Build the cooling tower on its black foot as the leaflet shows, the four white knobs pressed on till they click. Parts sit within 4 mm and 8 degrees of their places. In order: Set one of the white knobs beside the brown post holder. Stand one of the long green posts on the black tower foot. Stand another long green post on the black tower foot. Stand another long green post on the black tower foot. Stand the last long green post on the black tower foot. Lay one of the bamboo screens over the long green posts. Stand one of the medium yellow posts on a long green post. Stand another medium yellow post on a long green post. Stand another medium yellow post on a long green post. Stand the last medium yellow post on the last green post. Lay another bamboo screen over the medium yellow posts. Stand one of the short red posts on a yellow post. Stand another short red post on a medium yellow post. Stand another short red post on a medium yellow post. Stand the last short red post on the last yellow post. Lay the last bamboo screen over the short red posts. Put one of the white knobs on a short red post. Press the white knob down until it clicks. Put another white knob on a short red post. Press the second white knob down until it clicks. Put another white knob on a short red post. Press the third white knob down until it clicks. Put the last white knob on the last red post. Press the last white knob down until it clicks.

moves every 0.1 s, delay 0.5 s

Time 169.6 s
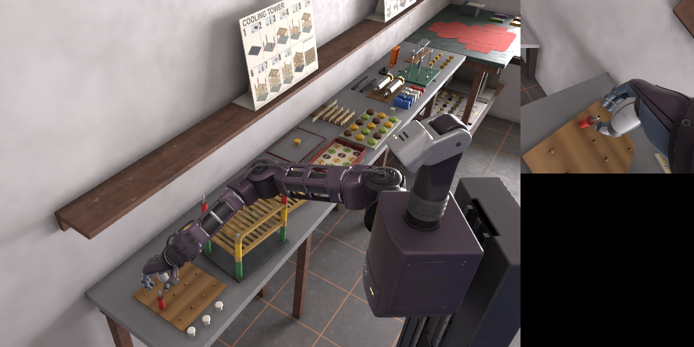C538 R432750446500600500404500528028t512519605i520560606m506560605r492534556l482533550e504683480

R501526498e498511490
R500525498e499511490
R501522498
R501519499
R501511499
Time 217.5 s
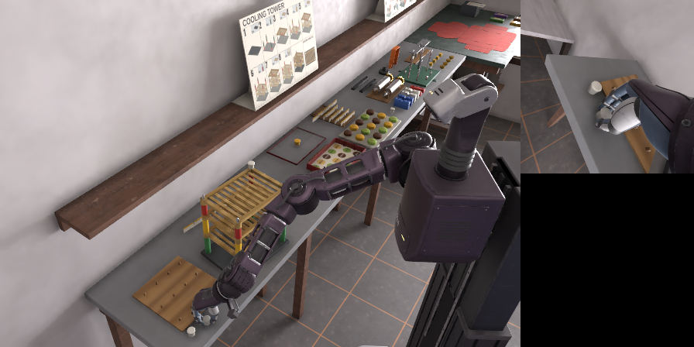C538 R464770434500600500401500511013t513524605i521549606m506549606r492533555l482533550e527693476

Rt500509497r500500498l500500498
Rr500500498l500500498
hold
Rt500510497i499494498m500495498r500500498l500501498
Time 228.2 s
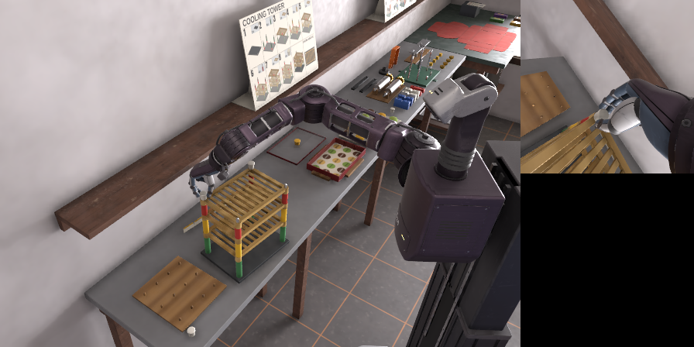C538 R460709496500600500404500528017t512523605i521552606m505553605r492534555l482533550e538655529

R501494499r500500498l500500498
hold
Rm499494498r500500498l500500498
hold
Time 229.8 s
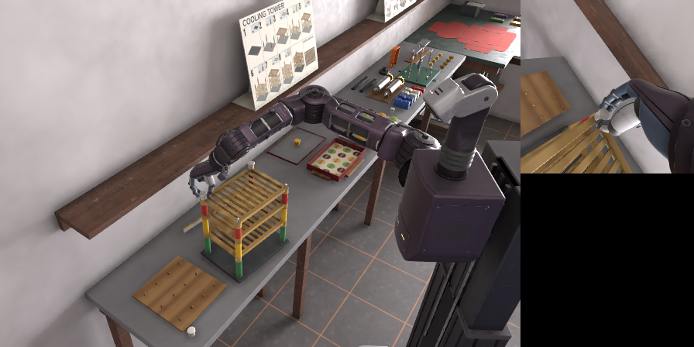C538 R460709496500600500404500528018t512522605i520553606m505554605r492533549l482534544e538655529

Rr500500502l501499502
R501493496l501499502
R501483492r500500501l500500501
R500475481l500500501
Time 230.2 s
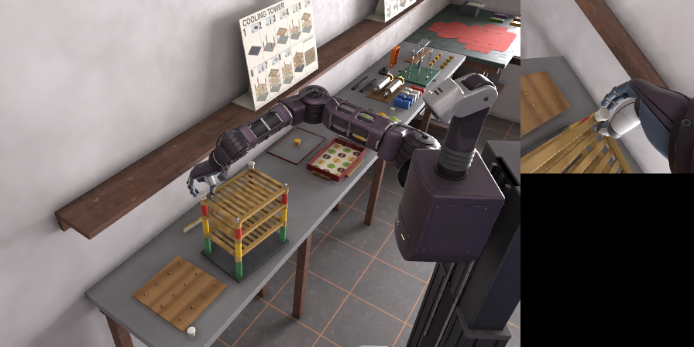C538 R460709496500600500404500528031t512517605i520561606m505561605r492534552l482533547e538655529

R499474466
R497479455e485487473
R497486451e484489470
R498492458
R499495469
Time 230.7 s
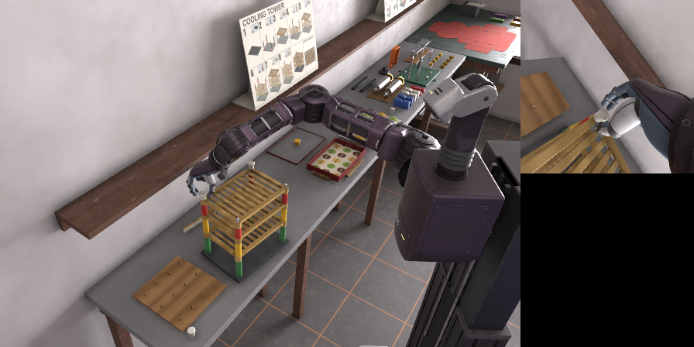C538 R460707496500600500404500528030t512518605i520561606m506561605r492534555l482533550e538654528

R500498481e495494486
hold
R501499497
hold
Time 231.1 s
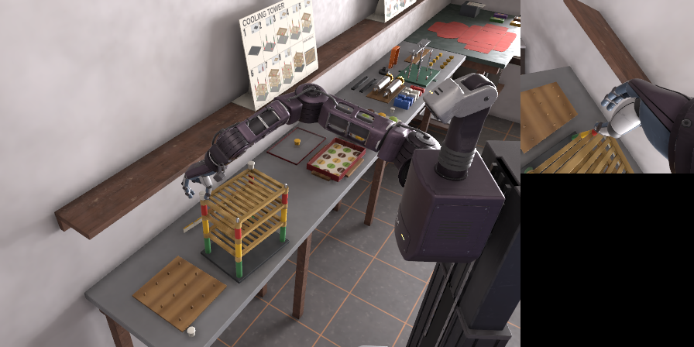C538 R459699481500600500404500528030t512518605i520561606m506561605r492534555l482533550e533650519

hold
hold
hold
R501503499e500504501
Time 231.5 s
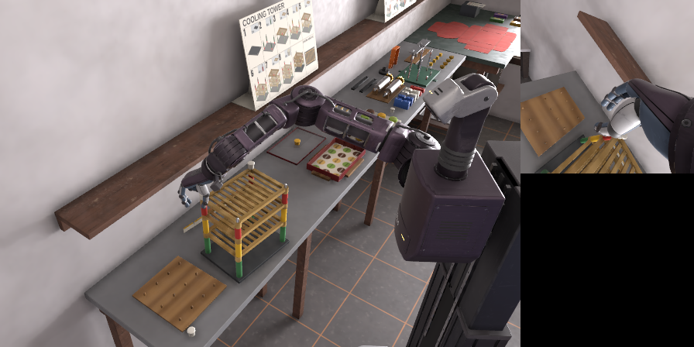C538 R458698473500600500404500528030t512518605i520561606m506561605r492534555l482533550e530648513

R501511499e500511501
R501520499e500519501
R501526499e500524501
R501525499e500524501
R501520499e500521500
R501519498e501520500
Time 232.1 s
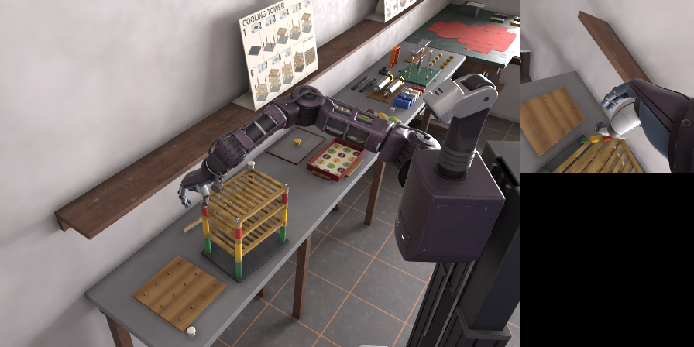C538 R458699473500600500404500528030t512518605i520561606m506561605r492534555l482533550e530648513

R501520499e501522500
R501523499e500524500
R501523499e500524501
R501520499e501520501
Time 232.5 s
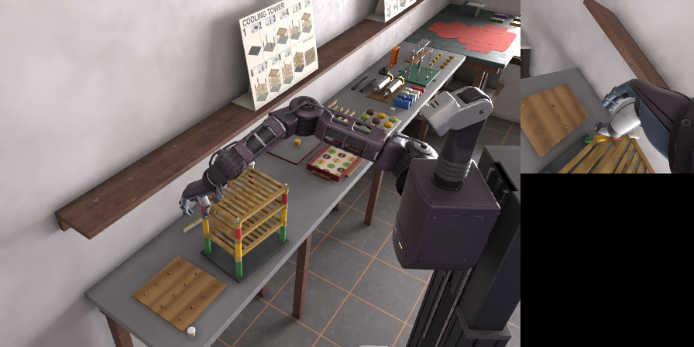C538 R458708473500600500404500528030t512518605i520561606m506561605r492534555l482533550e530656513

R502519499e501520501
R502517499e501520500
R501511499e501516500
Re500507499
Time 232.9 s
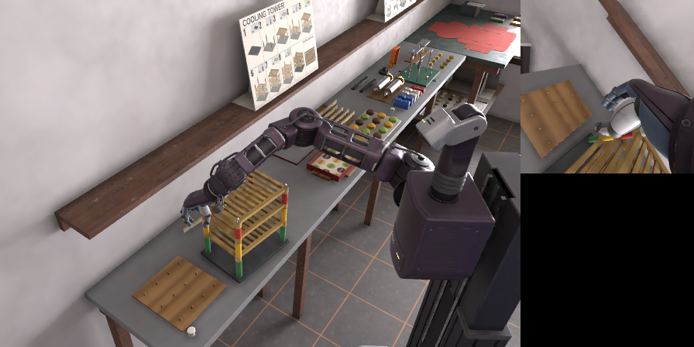C538 R458716473500600500404500528030t512518605i520561606m506561605r492534555l482533550e530664513

hold
hold
hold
hold
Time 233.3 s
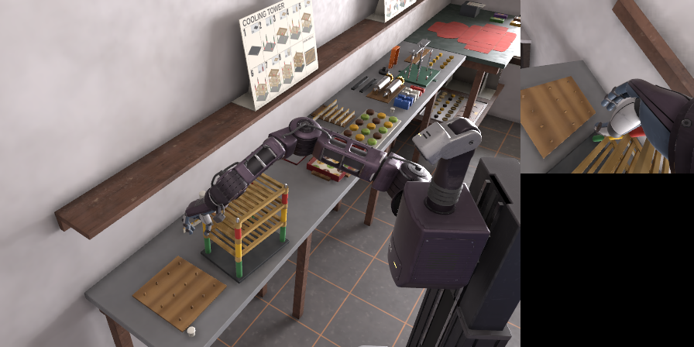C538 R458724473500600500404500528030t512518605i520561606m506561605r492534555l482533550e530672514

R501488496500499500500
R501479491500498500500e502484494
R500486476500495500500e497486484
R499505461500492500500e491496475
R497523451500490500500e487509470
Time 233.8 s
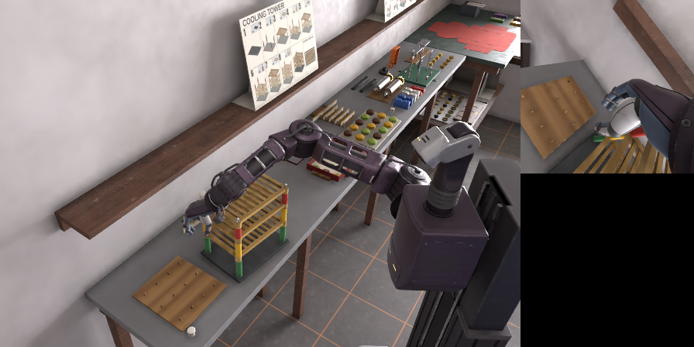C538 R458724473500600500404500528030t512518605i520561606m506561605r492534555l482533550e530674513

R496530450500490500500
R497532452500490500500
R498533452500490500500
R499533452500490501500
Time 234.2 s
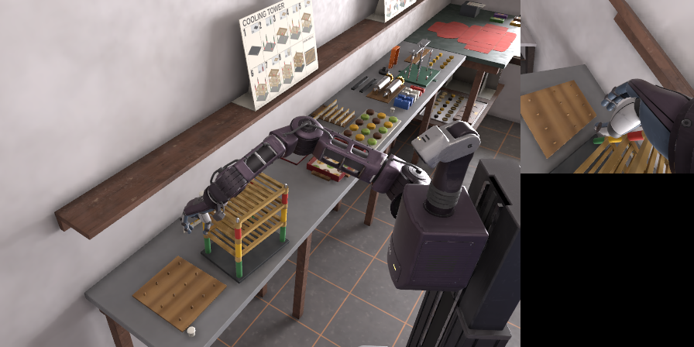C538 R458719468500600500403500524030t512518605i520561606m506561605r492534555l482533550e530670511

R498534451500490501500
R498535454500491500500
R498537458500491500500
R499536470499494501500
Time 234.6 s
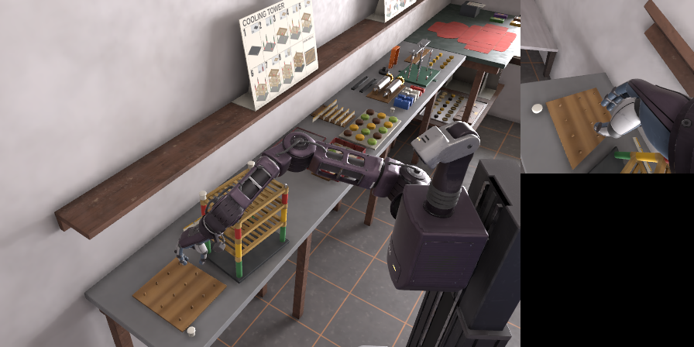C538 R456731449501600500401501511030t512518605i520561606m506561605r492534555l482533550e525675499

R500533481499496501500
R501525492
R501517497
R500510499
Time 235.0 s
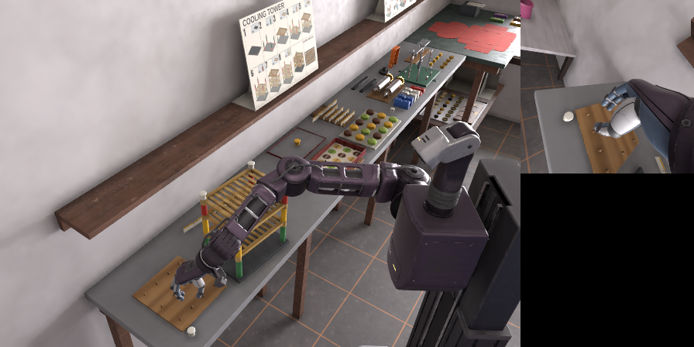C538 R455744432501600500400501499030t512518605i520561606m506561605r492534555l482533550e522685485

R501506499
hold
R501500500
hold
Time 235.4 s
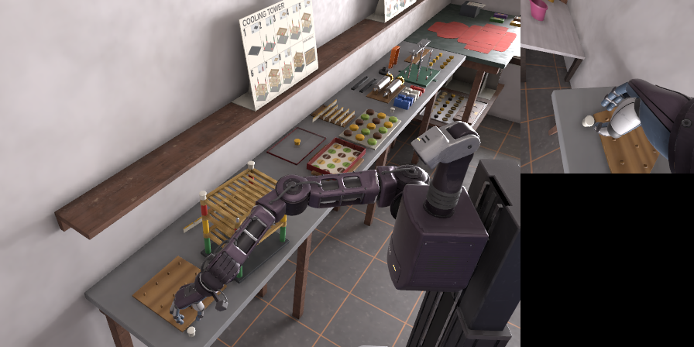C538 R455755425500600500400500494030t512518605i520561606m506561605r492534555l482533550e522694477

hold
hold
hold
hold
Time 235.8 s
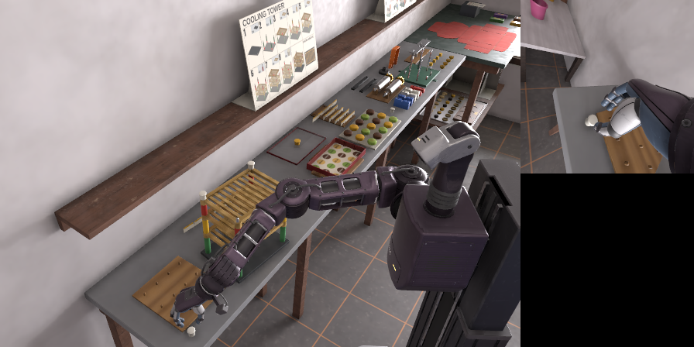C538 R455758425500600500400500494030t512518605i520561606m506561605r492534555l482533550e522696476

R501499500
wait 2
R501509499e501512499
R500519499e503522498
R501525499e504526497
R501523499e504523496
R501519500e504521497
R501516500e504518497
R501510500e503513498
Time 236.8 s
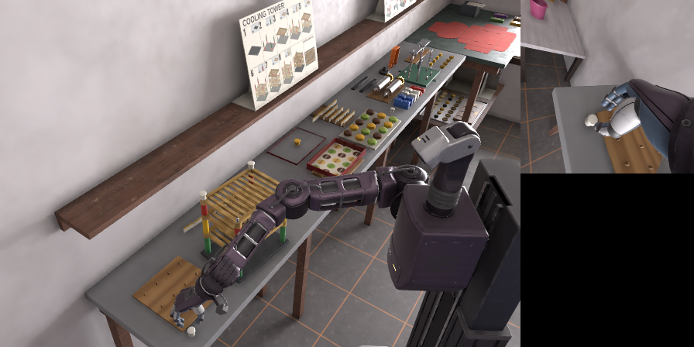C538 R455759425500600500400500494030t512518605i520561606m506561605r492534555l482533550e522697476

hold
hold
Rt500506500i500493500m500496501
hold
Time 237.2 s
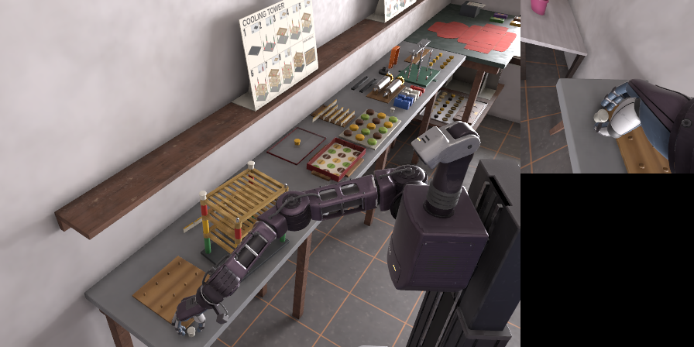C538 R455768425500600500400500494030t512518605i520561606m506561605r492534555l482533550e523706475

Ri500493500m500496501
R500500500t500505500i500493499m500495500
Rt500504500i500493500m500495500
Rt500505500i500493500m500494500
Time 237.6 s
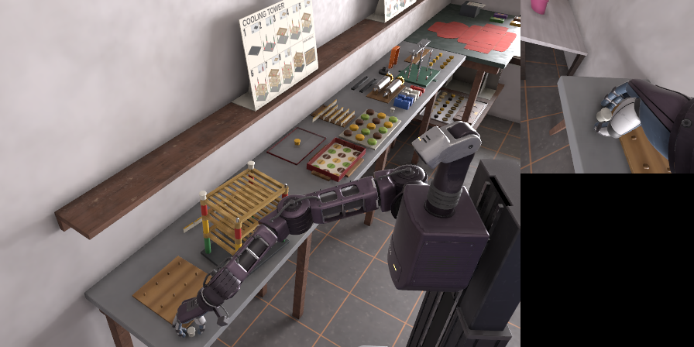C538 R455769425500600500400500494029t512518605i520560606m506559605r492534555l482533550e524709474

Rt500500499i500499500m500494500
Rt501504499i499497499m500499499
Rt501509497i499495498m499498498r500500499l500500499
Rt501514496i499493497m499497497r500500497l500500498
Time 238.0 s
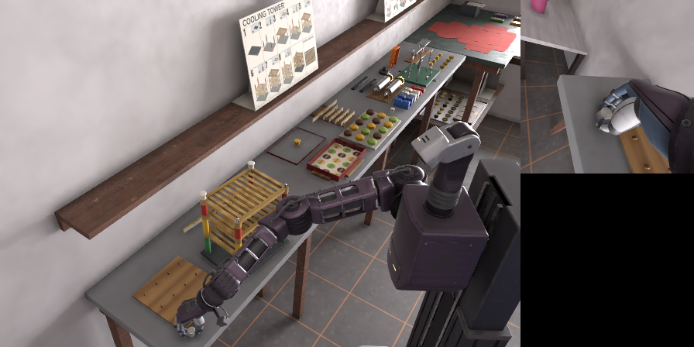C538 R455770425500600500400500494015t512525605i520551606m506553605r492534555l482533550e524709474

R501498499t501514496m499495497l501500498
R501491500m500495498l501500498
R502480501r500500498l501501498
R504466505500499500500i498493498r499500498
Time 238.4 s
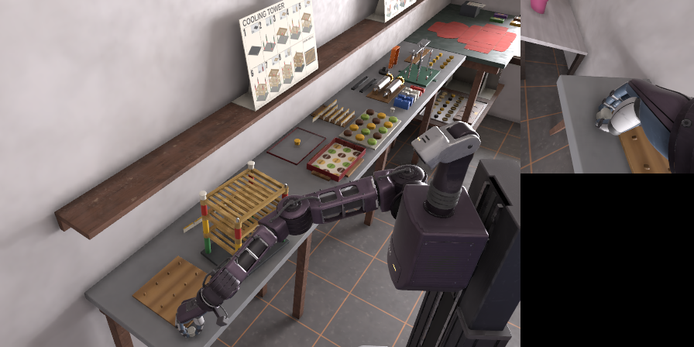C538 R455770425500600500400500494012t512524605i520549606m506550606r492534555l482533550e524709474

R508455510500498500500r499500498l500500498
R513450519500497500500
R518452527500496500500r500500498l500500498
R522453532500495500500
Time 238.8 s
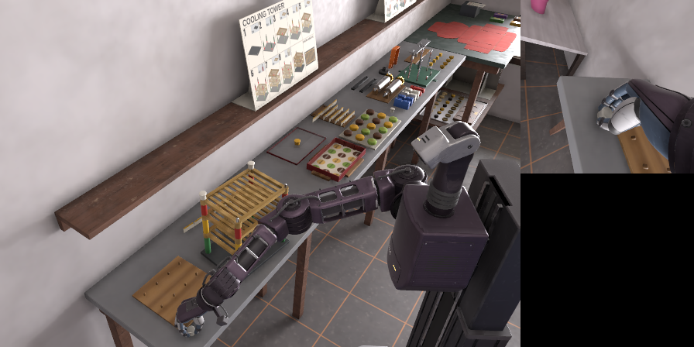C538 R455768425500600500400500494009t512527604i521548605m505550605r492534552l483533548e524709475

R523454533500496499500
R522453533500497499500r500501498l500501499
R521452532501497499500e512463539
R521451531e515453535
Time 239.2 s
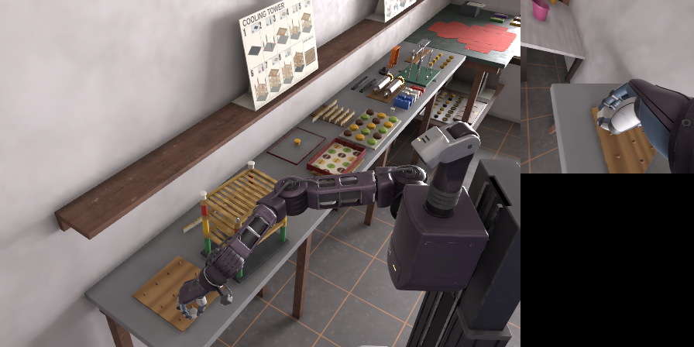C538 R457754429500600500400500492010t512527604i521548606m505550605r491534550l482533546e522701484

R521450530e519449532
R523452531500499499500r500501499l500501499e523457533
R524455534e527461533
R526460538e530470536
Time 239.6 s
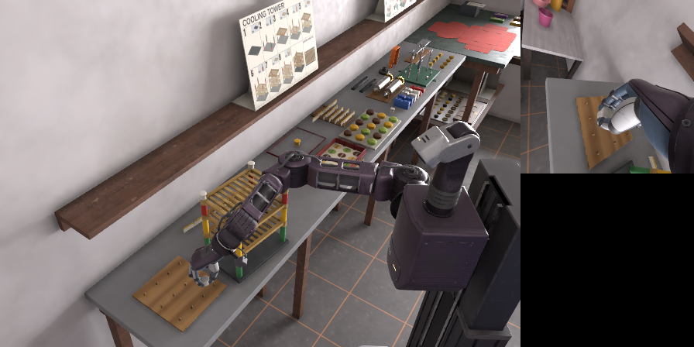C538 R466735443500600499401499486010t512527604i521548606m505550605r492534548l482534544e524692503

R527466539500499500500e533474535
R525475536500497500500e532482533
R521484530501496500500e528490528
R513494519501495499500
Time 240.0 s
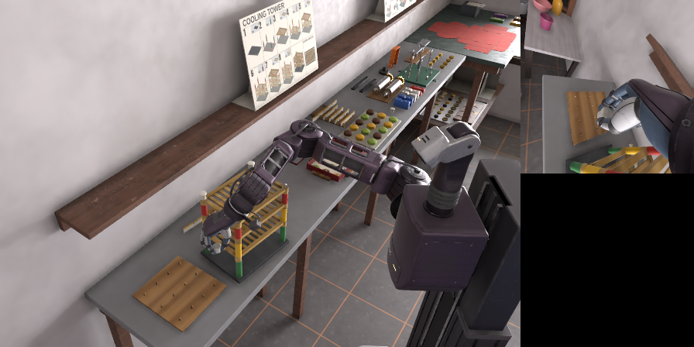C538 R474717454500600500401500484010t512527604i521548606m505550605r492535547l482535543e531675515

R506501509501496499500
R501503501500496499500
R500503499
hold
